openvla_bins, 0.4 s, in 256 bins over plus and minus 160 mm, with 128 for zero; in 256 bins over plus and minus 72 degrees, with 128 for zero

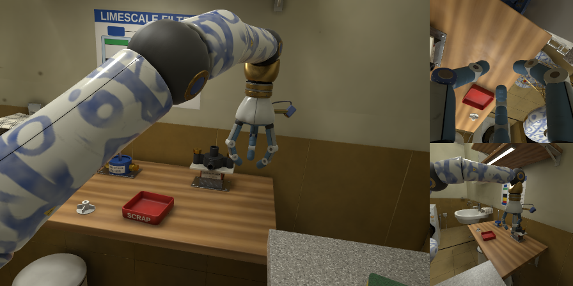R 83 38 680, -8 95 31, -18 29 -94, 38, tips 0 -27 147, 24 13 146, -24 13 146. Base. Camera 414, 7 -95 -32

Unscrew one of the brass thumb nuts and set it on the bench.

125 127 130 127 127 127 70 128 128 128 128 128 128 128 128 128 128 128 128
